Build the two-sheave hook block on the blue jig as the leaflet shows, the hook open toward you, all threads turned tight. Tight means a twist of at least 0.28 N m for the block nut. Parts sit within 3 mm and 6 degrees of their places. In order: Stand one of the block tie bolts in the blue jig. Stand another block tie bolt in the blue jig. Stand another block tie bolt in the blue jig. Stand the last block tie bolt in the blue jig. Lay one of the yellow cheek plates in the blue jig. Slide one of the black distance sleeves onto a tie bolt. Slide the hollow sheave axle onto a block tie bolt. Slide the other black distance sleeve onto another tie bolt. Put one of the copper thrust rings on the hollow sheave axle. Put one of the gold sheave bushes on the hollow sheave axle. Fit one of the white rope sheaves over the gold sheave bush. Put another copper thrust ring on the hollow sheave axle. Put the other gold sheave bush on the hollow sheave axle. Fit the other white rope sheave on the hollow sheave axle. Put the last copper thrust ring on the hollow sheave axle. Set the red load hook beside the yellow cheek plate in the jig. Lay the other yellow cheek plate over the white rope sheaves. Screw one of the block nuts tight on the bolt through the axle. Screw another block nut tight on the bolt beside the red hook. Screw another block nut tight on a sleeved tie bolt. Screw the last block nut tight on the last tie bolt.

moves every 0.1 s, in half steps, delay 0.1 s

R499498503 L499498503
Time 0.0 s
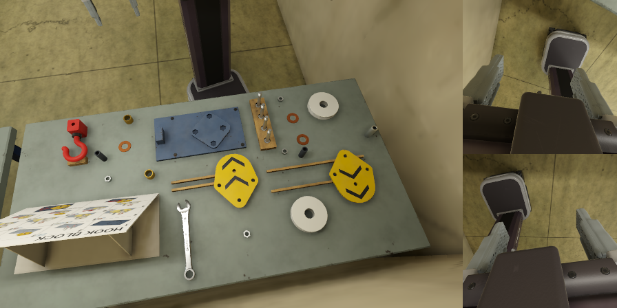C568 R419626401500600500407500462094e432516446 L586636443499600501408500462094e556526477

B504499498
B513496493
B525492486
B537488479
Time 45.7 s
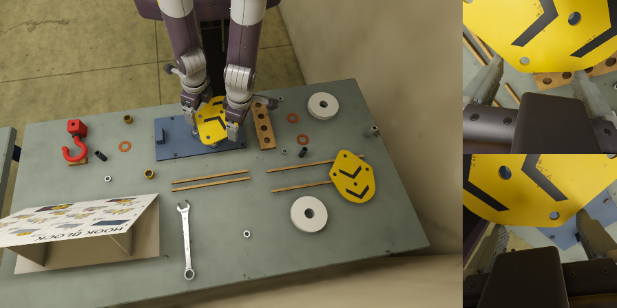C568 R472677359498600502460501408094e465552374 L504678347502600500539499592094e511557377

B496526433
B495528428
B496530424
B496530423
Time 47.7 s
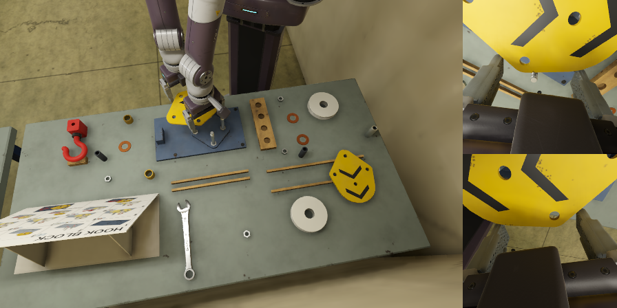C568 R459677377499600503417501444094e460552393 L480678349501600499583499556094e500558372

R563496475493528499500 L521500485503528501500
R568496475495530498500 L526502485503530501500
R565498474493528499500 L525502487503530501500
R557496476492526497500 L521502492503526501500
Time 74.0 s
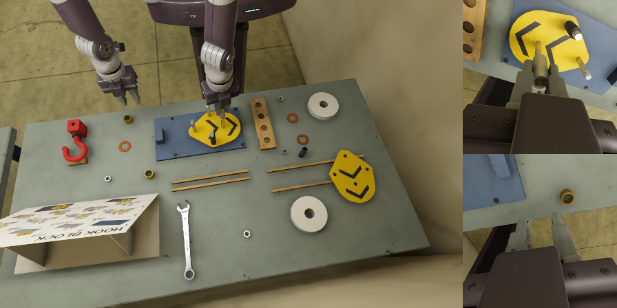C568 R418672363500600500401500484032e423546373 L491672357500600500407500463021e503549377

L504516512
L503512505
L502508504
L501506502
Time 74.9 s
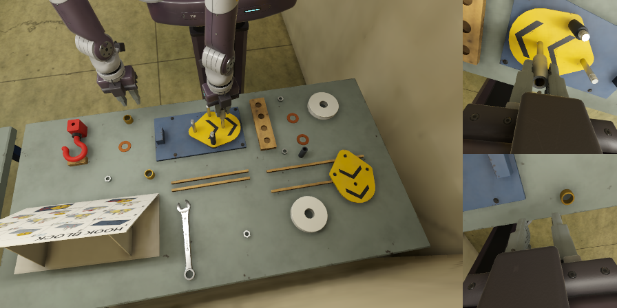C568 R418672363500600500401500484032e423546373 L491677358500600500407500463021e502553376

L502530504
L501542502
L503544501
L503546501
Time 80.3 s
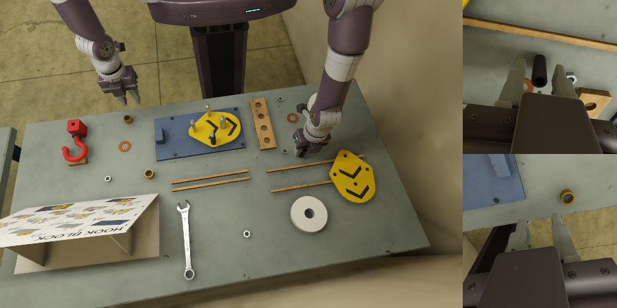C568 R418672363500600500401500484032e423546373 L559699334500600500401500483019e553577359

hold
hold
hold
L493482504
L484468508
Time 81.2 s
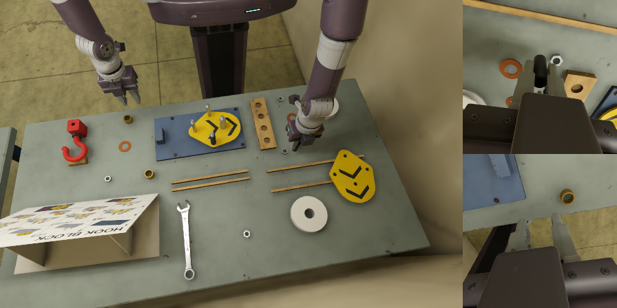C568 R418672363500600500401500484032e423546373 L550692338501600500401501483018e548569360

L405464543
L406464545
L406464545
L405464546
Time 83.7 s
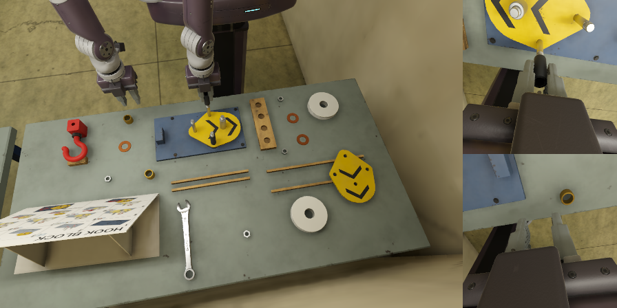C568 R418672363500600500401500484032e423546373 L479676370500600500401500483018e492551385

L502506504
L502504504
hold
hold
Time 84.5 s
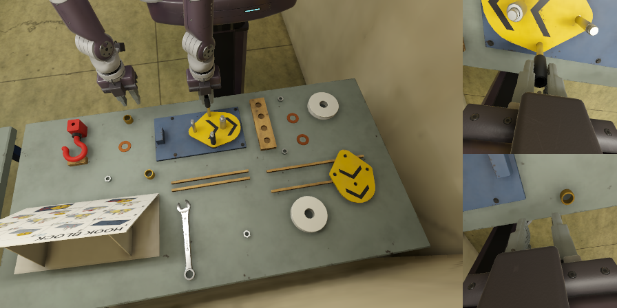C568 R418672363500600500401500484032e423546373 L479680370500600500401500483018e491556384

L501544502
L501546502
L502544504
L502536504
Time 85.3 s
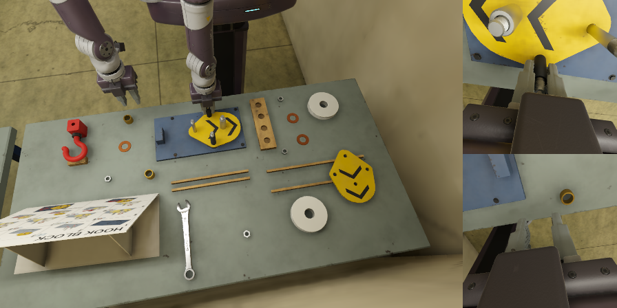C568 R418672363500600500401500484032e423546373 L479694370500600500401500483018e488568381

hold
L501502502500500500514
hold
hold
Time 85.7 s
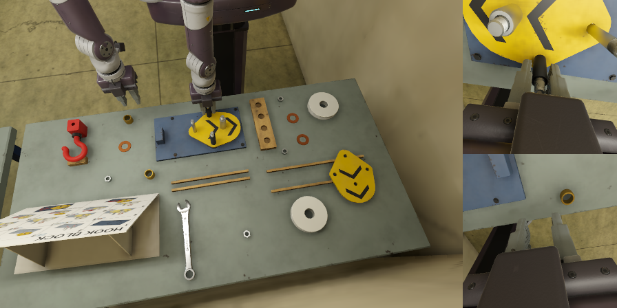C568 R418672363500600500401500484032e423546373 L479694370500600500401500483032e488568381

hold
hold
hold
L501480502500500500528
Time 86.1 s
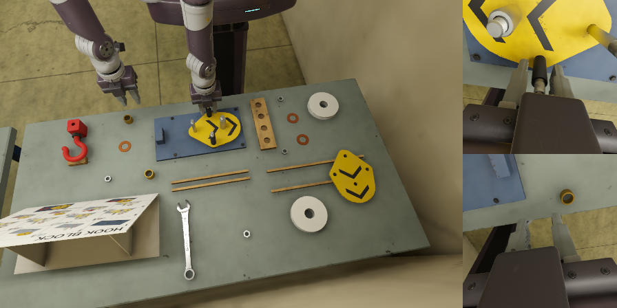C568 R418672363500600500401500484032e423546373 L479694370500600500401500483032e488568381

R501498502 L501460502
L504436503
L508420503
L529424496
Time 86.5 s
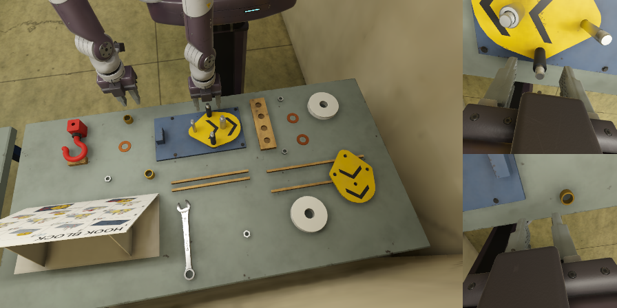C568 R418672363500600500401501484032e423546373 L479682370500600500401500483060e491557384

L555440488
L580476480
L594510477
L601526478500498500500
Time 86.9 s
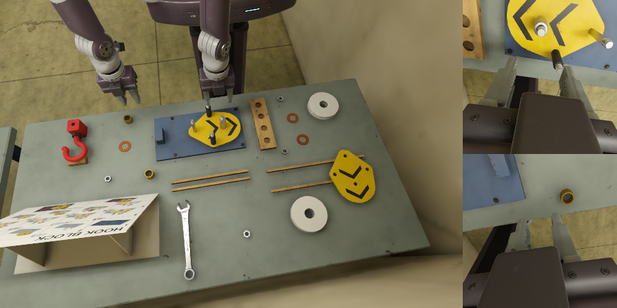C568 R418672363500600500401500484032e423546373 L493676367500600500401500484060e502550380

L603530477500498500500
L604530479
L604530479
L604530479500498500500
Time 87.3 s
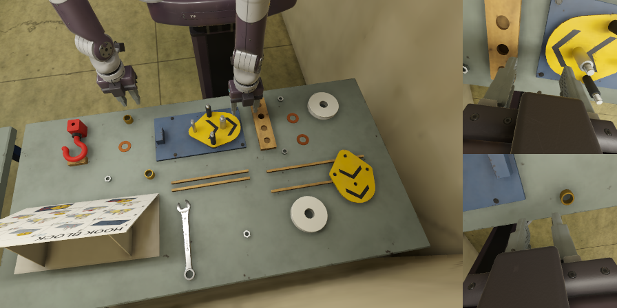C568 R418672363500600500401500484032e423546373 L512682362500600500401500483060e513554372

L605530476
L604530474
L601528474
L596526474
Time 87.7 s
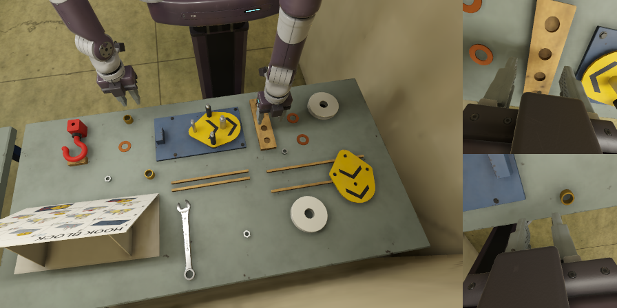C568 R418672363500600500401500484032e423546373 L535689357499600501402499482060e536562364

L592524474
L579520478499498498500
L563514482
L546510485
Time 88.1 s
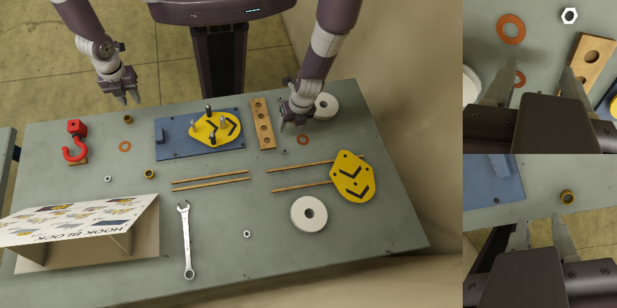C568 R418672363500600500401500484032e423546374 L550694354500600500402500481060e547566362

L537508488
L531508491
L529506492
L529506492
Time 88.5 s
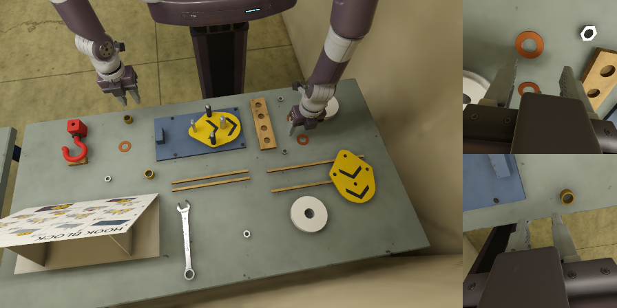C568 R418672363500600500401500484032e423546373 L557696352500600500402500481060e554569361

L528508493
L524510495
L521508496
hold
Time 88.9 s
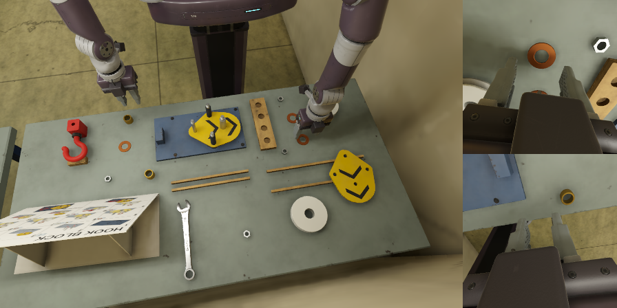C568 R418672363500600500401500484032e423546373 L563698350500600500402500481060e560572361

hold
hold
hold
hold
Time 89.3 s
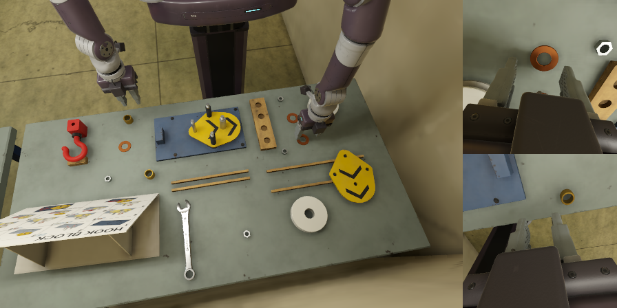C568 R418672363500600500401500484032e423546373 L563698350500600500402500481060e560572361

L500500500
hold
hold
hold
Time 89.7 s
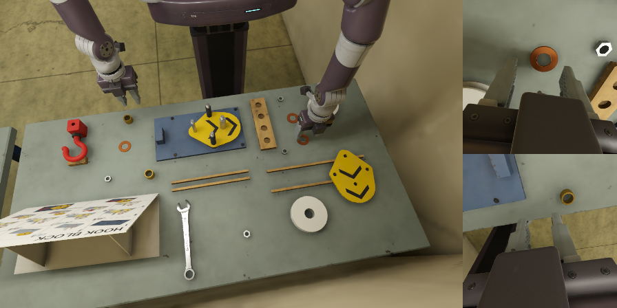C568 R418672363500600500401500484032e423546373 L563698350500600500402500481060e560572361

L496506502
L496516500
L494524501
L493526499
L496524500
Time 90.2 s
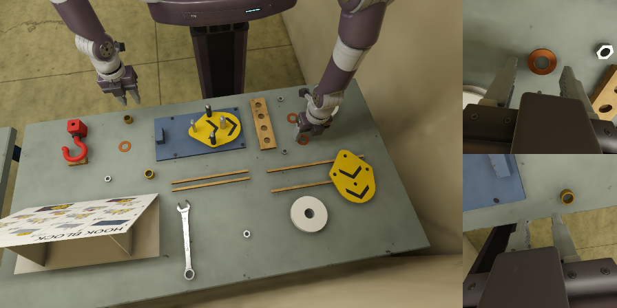C568 R418672363500600500401500484032e423546373 L562702350500600500402500481060e559577360

L498518501
L501512502
L501506502
hold
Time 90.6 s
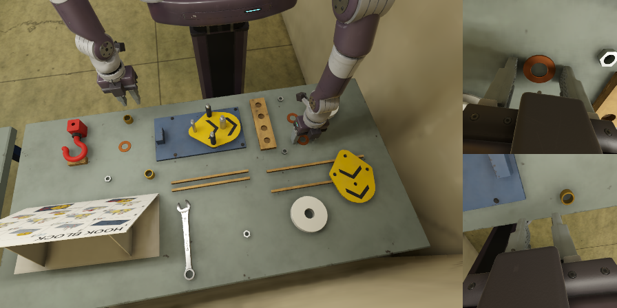C568 R418672363500600500401500484032e423546373 L562706349500600500402500481060e559580360

L501504502
hold
hold
L501500502
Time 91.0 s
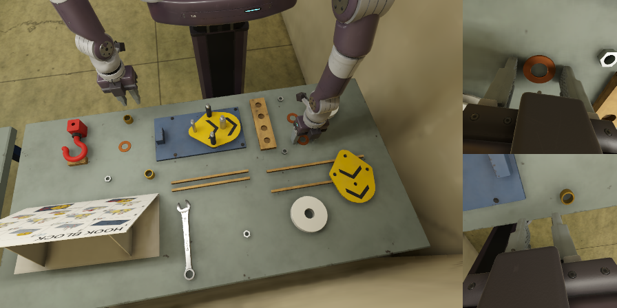C568 R418672363500600500401500484032e423546373 L562706349500600500402500481060e559580360

L501498502
hold
hold
hold
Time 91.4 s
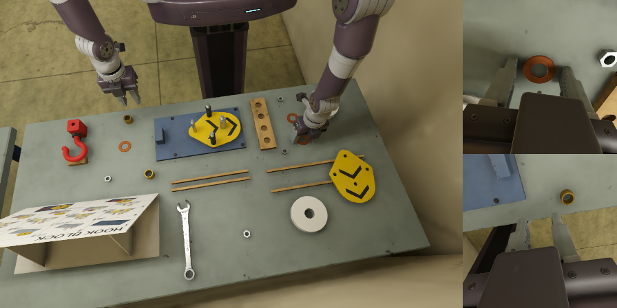C568 R418672363500600500401500484032e423546373 L562706349500600500402500481060e559580360

L499498503500500500460
L499498503500500500460
L501498502500500500460
L501498502500500500490
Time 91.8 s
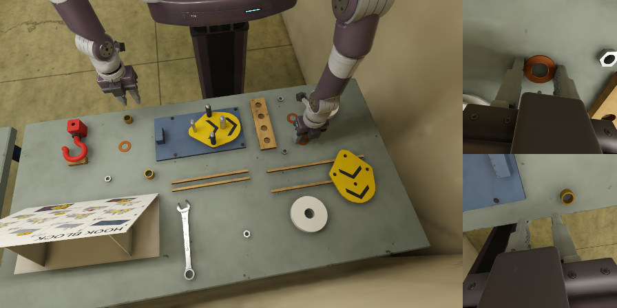C568 R418672363500600500401500484032e423546373 L561706349500600500402500481043e559579360

L501498502500500500490
L501498502500500500490
hold
hold
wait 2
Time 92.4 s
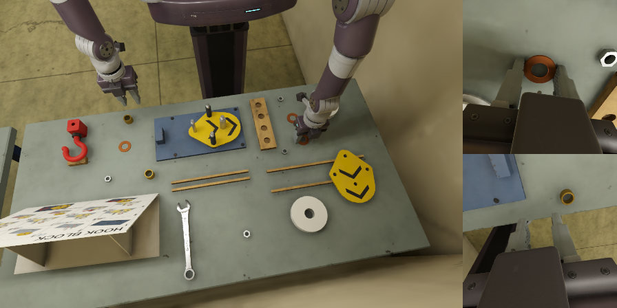C568 R418672363500600500401500484032e423546373 L562706349500600500402500481043e559579360

L490486503
L478474505
L465470506
L453472508
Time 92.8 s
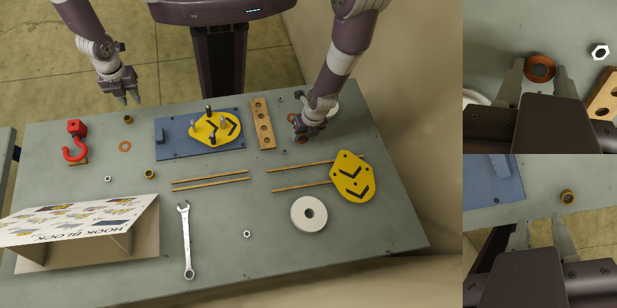C568 R418672363500600500401500484032e423546373 L559703350500600500402500481043e557577360

L437470509
L423468512
L411464514
L403462516
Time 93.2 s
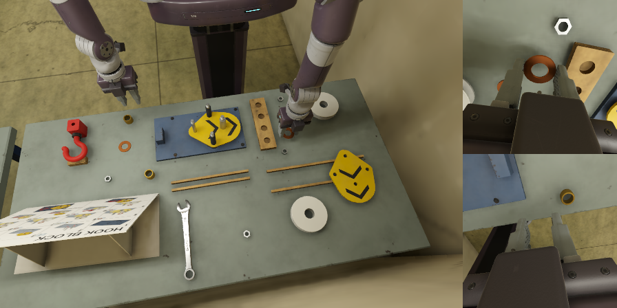C568 R418672363500600500401500484032e423546373 L542695352500600500402500481043e542568360

L402460514501500502500
L401460512
L404458510
L403458509
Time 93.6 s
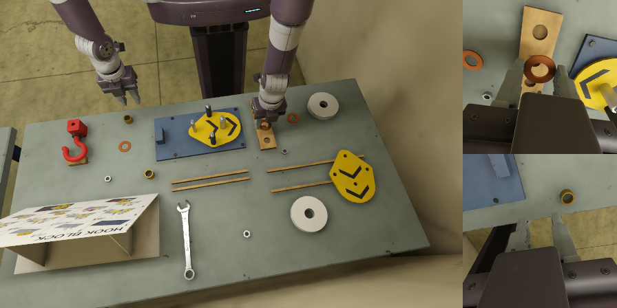C568 R418672363500600500401500484032e423546373 L524688355500600500402500481043e528563362

L406460509
L406460509
L415464509
L428470509
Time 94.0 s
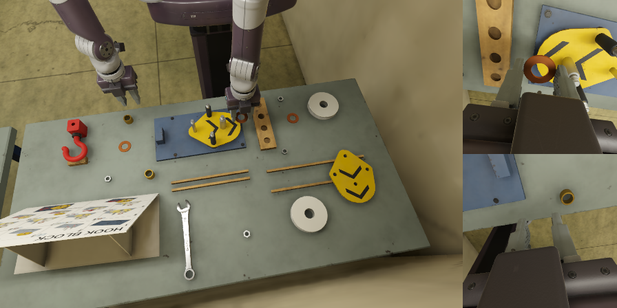C568 R418672363500600500401500484032e423546373 L502680357500600500402500481043e509554371

L439478508
L448488508
L465502506
L482512505
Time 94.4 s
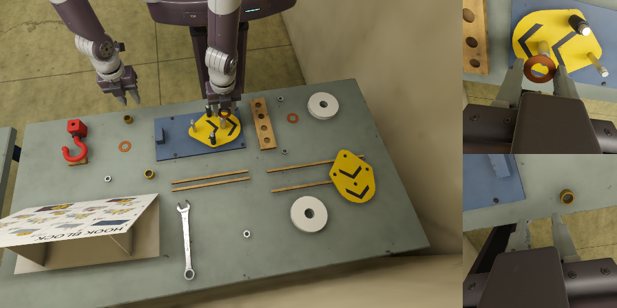C568 R418672363500600500401500484032e423546373 L491677359500600500402500481043e502553375

hold
L501502502
hold
hold
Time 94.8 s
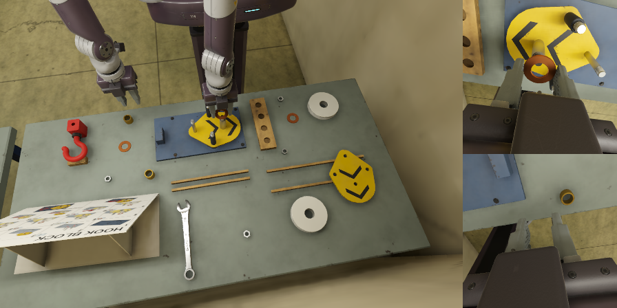C568 R418672363500600500401500484032e423546373 L491679359500600500402500481043e501554375

L504512503
L505526502
L505534502
L503530501
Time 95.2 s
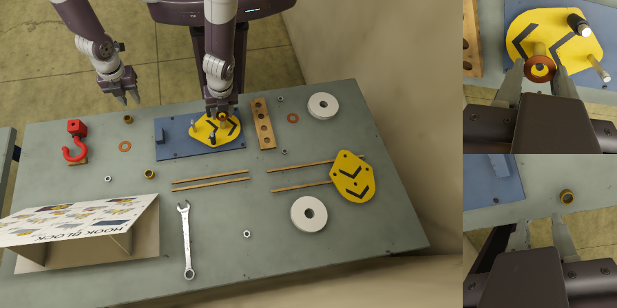C568 R418672363500600500401500484032e423546373 L491683359500600501402500481043e500557374

L501520502
L501510502
L501506502
L501504502
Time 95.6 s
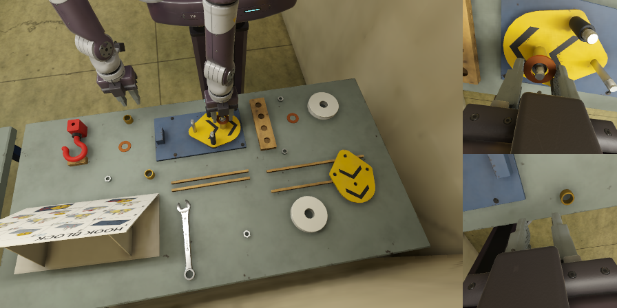C568 R418672363500600500401500484032e423546373 L491687359500600500402500481043e500561372

L501502502
hold
hold
hold
L502510504
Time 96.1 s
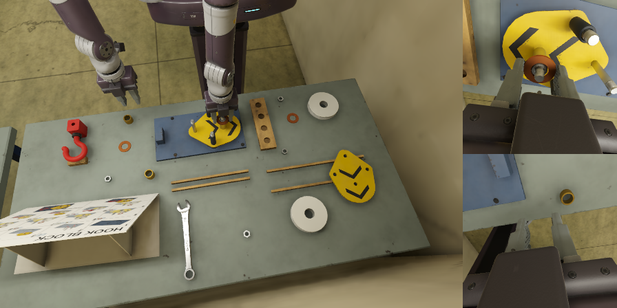C568 R418672363500600500401500484032e423546373 L491688359500600500402500481043e499562372

L502522504
L501532502
L501534502
L502536504
